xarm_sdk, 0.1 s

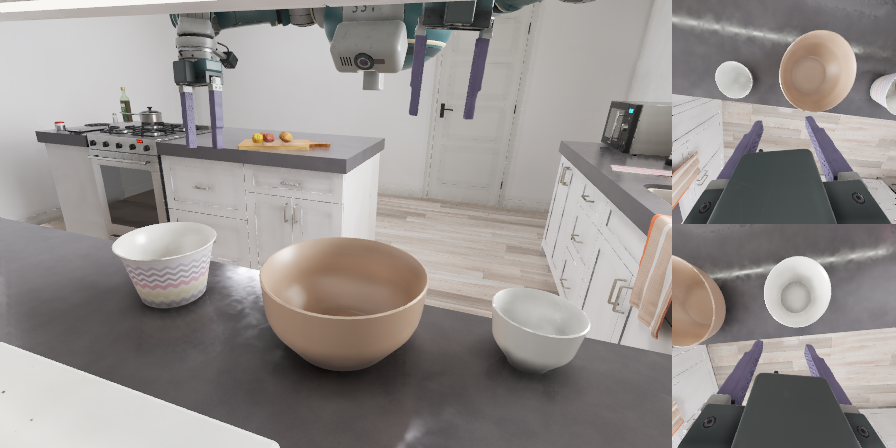R 359 -246 278, 10 5 -99, -20 -98 -7, 61. L 381 173 356, 2 -3 -100, 23 -97 4, 62. Camera 939 226 391, -88 -32 -36, -35 94 2
right.set_servo_cartesian([358.9, -245.7, 278.2, -175.8, -5.3, -12.0])
right.set_gripper_position(650)
left.set_servo_cartesian([381.2, 173.5, 355.9, 177.8, -0.8, 13.1])
left.set_gripper_position(660)

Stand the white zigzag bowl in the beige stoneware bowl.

right.set_servo_cartesian([365.3, -283.0, 251.1, -172.7, -8.3, -20.4])
right.set_gripper_position(555)
left.set_servo_cartesian([372.7, 215.6, 317.9, 176.8, -1.2, 22.1])
left.set_gripper_position(607)
